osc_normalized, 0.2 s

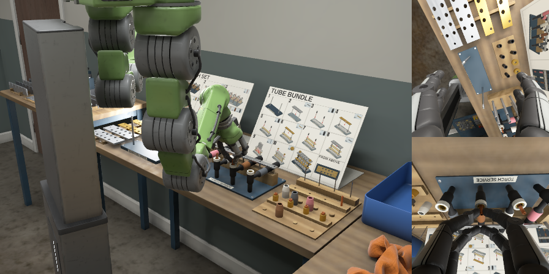R 448 105 962, 42 13 -90, -29 96 0, 2, tips 18 -7 147, 18 11 147, -18 7 146, -18 -7 146. L 301 588 1069, 0 0 -100, 100 -9 0, 126, tips 18 74 147, 18 -74 147, -18 -74 147, -18 74 147. Base. Camera -263 -995 1529, 44 82 -35, 88 -48 0

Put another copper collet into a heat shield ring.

[0.000, 0.000, 0.000, 0.000, 0.000, 0.000, 1.00, 0.000, -0.007, 0.002, 0.000, 0.012, 0.003, 0.000, 0.000, 0.000, 0.000, 0.000, 0.000, 0.000, 0.000, 0.000, 0.000, 0.000, 0.000, -1.00, 0.000, 0.000, 0.000, 0.000, 0.000, 0.000, 0.000, 0.000, 0.000, 0.000, 0.000, 0.000, 0.000, 0.000, 0.000]
